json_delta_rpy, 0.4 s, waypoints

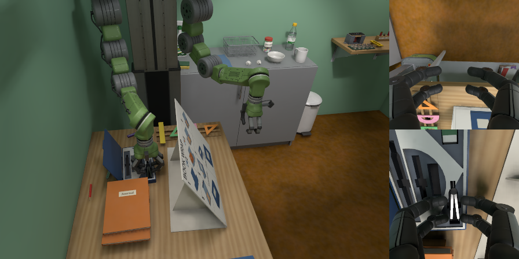R 580 -75 878, 0 0 -100, -4 100 0, 20, tips 18 -18 131, 18 18 131, -18 18 131, -18 -18 131. L 451 388 942, 0 -1 -100, 100 0 0, 42, tips 18 29 131, 18 -29 131, -18 -29 131, -18 29 130. Base. Camera 1358 -29 1703, -77 14 -63, 16 99 2

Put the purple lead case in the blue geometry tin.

{"right": {"position": {"x": -85.2, "y": -21.3, "z": 16.8}, "rotation": {"roll": 0.1, "pitch": -0.1, "yaw": -24.6}, "grip": 0.18, "thumb": {"thumb_x": 0.0, "thumb_y": -0.4, "thumb_z": 0.0}, "index": {"index_x": 0.0, "index_y": 0.4, "index_z": -0.1}, "middle": {"middle_x": 0.0, "middle_y": 1.0, "middle_z": 0.0}, "ring": {"ring_x": 0.0, "ring_y": -1.0, "ring_z": 0.0}}, "left": {"position": {"x": -0.3, "y": -0.1, "z": 0.2}, "thumb": {"thumb_x": 0.0, "thumb_y": -0.1, "thumb_z": 0.0}, "index": {"index_x": 0.0, "index_y": -0.2, "index_z": 0.0}, "middle": {"middle_x": 0.0, "middle_y": -0.3, "middle_z": 0.1}, "ring": {"ring_x": 0.0, "ring_y": -0.2, "ring_z": 0.7}}, "base": {"forward": 0.0, "left": -0.1, "turn_left": 0.0}}
